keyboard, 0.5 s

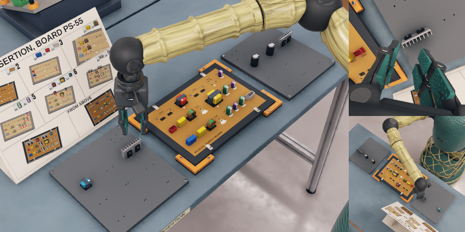R -103 1010 933, 0 100 0, -100 0 -1, 34. Camera 1102, 0 72 69, 100 0 0

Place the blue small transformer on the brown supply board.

> a82 f9 s98 q30
